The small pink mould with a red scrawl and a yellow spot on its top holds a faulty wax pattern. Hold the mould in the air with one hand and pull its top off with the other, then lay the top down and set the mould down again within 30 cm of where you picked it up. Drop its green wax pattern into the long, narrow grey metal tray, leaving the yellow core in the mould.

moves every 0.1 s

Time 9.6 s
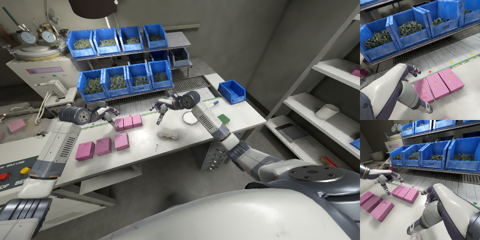C549 R466618360437570466452500588065t515492624i515601625m506544575r490540566l479539559e565619304 L411630361535593512532500405091t515506625i524400625m506401625r490460566l479461560e391608253

L502518501
L501515501
L500511500
hold
hold
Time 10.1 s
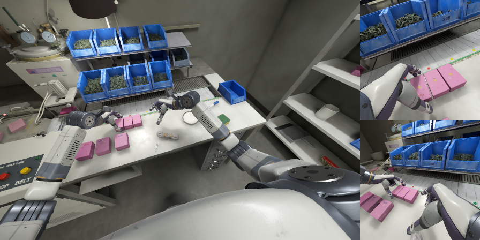C549 R466618360437570466452500588065t515492624i515601625m506544575r490540566l479539559e565619304 L411637361535593512533500406091t515506625i524400625m506401625r490460566l479461560e393610252

hold
Lt500496500i500505500m500505500
hold
Lt500496500i500505500m501505500
Lt500496500i500505500m501505500
Lt500496500i500505500m500505500
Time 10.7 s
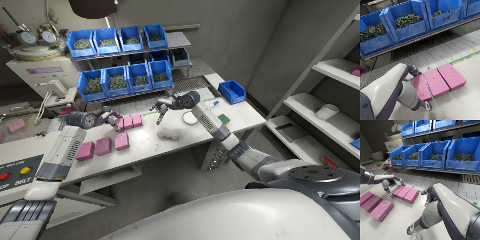C549 R466618360437570466452500588065t515492624i515601625m506544575r490540566l479539559e565619304 L411637361535593512533500406079t515500625i524407625m507407625r490460566l479461560e393610252

Lt500496500i500505500m500499500
Lt500497500i500505500m500498500
Lt500497500i499500500
Lt500493500i499504500m500505500
Lt501474499i499514500m500514499r500499498l500499498
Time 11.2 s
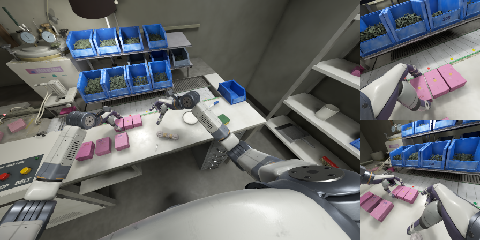C549 R466618360437570466452500588065t515492624i515601625m506544575r490540566l479539559e565619304 L411637361535593512533500406073t515496625i524410625m506408625r490460566l479461560e393610252

Lt503457492i499524498m499522496r500500497l501500497
Lt503452489i498526497m499523495r500500497l501500497
L500499500t504451487i498528496m499524495r500500497l501500497
L500493500r500500497
L500485500r500500497l500500498
